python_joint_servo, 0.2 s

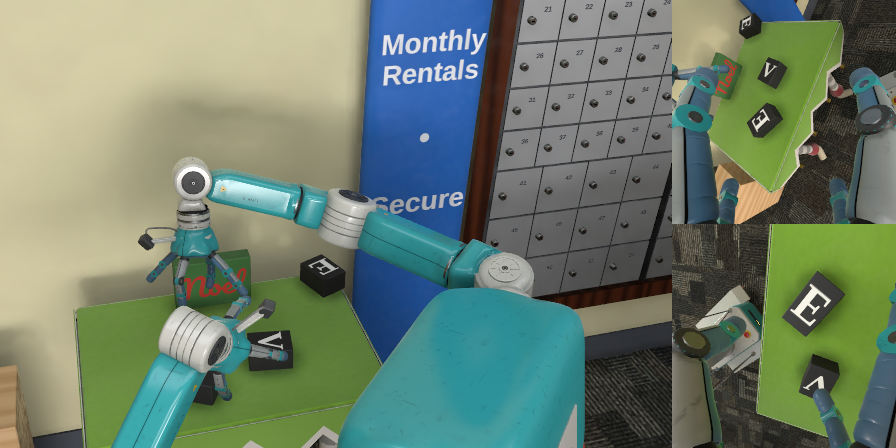R joints 102 30 -53 46 -86 106 -56, 604 -106 838, -15 22 -96, 10 -97 -24, 83, tips 0 -49 124, 97 0 108, 0 48 123, -97 0 108. L joints 72 43 -14 129 -89 91 -75, 395 74 925, 19 -72 -67, -97 -25 0, 126, tips 0 73 123, 73 0 123, 0 -73 123, -73 0 123. Torso joints 202. Camera -173 897 1769, 38 -76 -53, -88 -47 4
right.servo_j([1.773, 0.516, -0.921, 0.800, -1.499, 1.851, -0.976])
right.gripper.move(0.083)
right.move_thumb(0.000, -0.049, 0.124)
right.move_index(0.097, 0.000, 0.108)
right.move_middle(0.000, 0.048, 0.123)
right.move_ring(-0.097, 0.000, 0.108)
left.servo_j([1.255, 0.747, -0.242, 2.251, -1.553, 1.592, -1.308])
left.gripper.move(0.126)
left.move_thumb(0.000, 0.073, 0.123)
left.move_index(0.073, 0.000, 0.123)
left.move_middle(0.000, -0.073, 0.123)
left.move_ring(-0.073, 0.000, 0.123)
torso.move(0.202)

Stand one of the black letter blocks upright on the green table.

right.servo_j([1.779, 0.529, -0.933, 0.819, -1.485, 1.845, -0.967])
right.move_index(0.097, 0.000, 0.109)
right.move_ring(-0.097, 0.000, 0.109)
left.servo_j([1.271, 0.772, -0.256, 2.253, -1.542, 1.568, -1.306])
torso.move(0.193)
